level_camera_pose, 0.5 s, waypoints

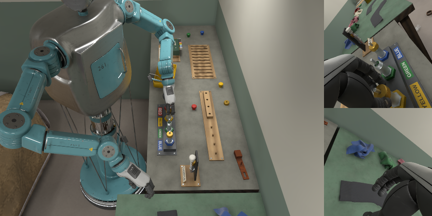R -85 937 525, 0 100 0, 87 0 -50, 42, tips 15 18 124, 24 75 126, 7 76 125. L 24 1047 1032, 1 100 1, -26 -1 97, 20, tips 17 -29 124, 24 -64 126, 4 -63 125. Base. Camera 1139, -1 71 71, 100 1 0
R479734381500600500587500450042t500500500i500500500m500500500 L506762508501600501474499597020t500500500i500500500m500500500 B500500500

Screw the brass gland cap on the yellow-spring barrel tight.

L506762508501600500561499579005t501468487i497518494m501516493
